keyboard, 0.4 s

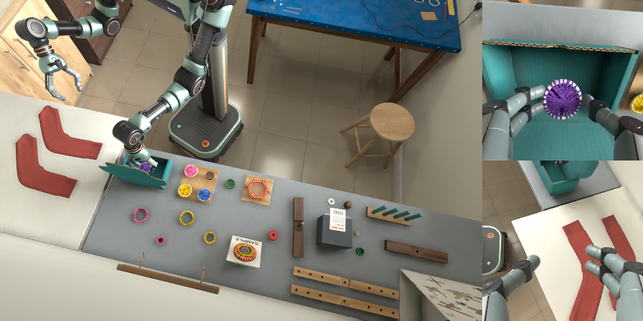R -645 927 662, 25 82 -51, -58 -29 -76, 59, tips 0 -38 146, 12 38 147, -12 38 147. L -358 1063 399, -3 99 -14, 98 -1 -21, 45, tips 0 32 145, 12 -30 146, -12 -30 146. Base. Camera 1131, 3 92 38, 100 -3 0

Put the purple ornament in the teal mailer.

L> a10 f47 s3 x15
